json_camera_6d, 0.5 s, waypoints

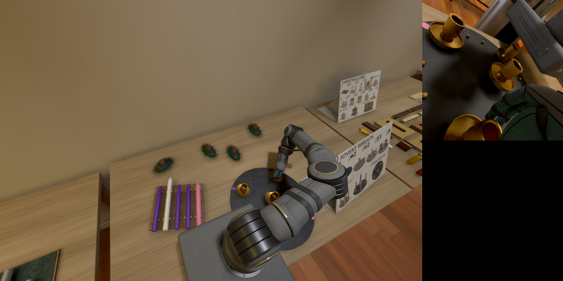R 329 162 803, 0 66 75, -50 65 -58, 38, tips 13 14 104, 18 64 105, 3 64 105. Base. Head -22 48. Camera 767, 0 -67 -74
{"arm": {"position": [0.329, 0.162, 0.803], "rotation": [0.868, 0.373, -0.329, -0.497, 0.648, -0.576], "gripper": 0.038, "thumb": [0.013, 0.014, 0.104], "index": [0.018, 0.064, 0.105], "middle": [0.003, 0.064, 0.105]}, "base": [0.000, 0.000, 0.000], "head": [-0.383, 0.837]}

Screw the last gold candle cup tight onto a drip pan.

{"arm": {"position": [0.328, 0.162, 0.803], "rotation": [0.722, -0.514, 0.463, 0.692, 0.537, -0.482], "gripper": 0.037, "thumb": [0.013, 0.014, 0.104], "index": [0.018, 0.064, 0.105], "middle": [0.003, 0.065, 0.105]}, "base": [0.000, 0.000, 0.000], "head": [-0.383, 0.837]}
